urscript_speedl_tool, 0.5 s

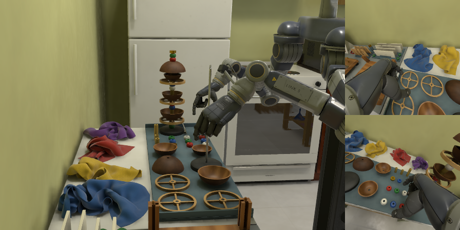R 149 451 1584, -1 95 -33, -100 0 2, 56, tips 15 -2 124, 16 95 125, 6 44 74, -10 40 66, -21 39 60. L 102 374 1072, -26 92 29, 74 0 67, 29, tips 15 -16 125, 15 -78 125, 7 -43 75, -10 -40 66, -21 -39 60. Base. Camera 601, 0 28 96, 100 -1 0

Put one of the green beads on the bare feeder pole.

speedl(in_tool([-0.053, 0.115, 0.126, -0.12, 0.19, 0.27]), a=5) # right
rq_move(173) # right
set_thumb([0.000, 0.037, 0.000]) # right
set_index([0.000, -0.039, 0.000]) # right
set_middle([0.000, 0.000, -0.002]) # right
set_ring([0.000, -0.001, -0.002]) # right
set_little([0.001, 0.000, -0.002]) # right
speedl(in_tool([0.000, 0.000, 0.000, 0.00, 0.00, 0.00]), a=5) # left
rq_move(177) # left
set_thumb([0.000, 0.000, 0.000]) # left
set_index([0.000, 0.000, 0.000]) # left
set_middle([0.000, 0.000, 0.000]) # left
set_ring([0.000, 0.000, 0.000]) # left
set_little([0.000, 0.000, 0.000]) # left
set_base([0.000, 0.000, 0.000])
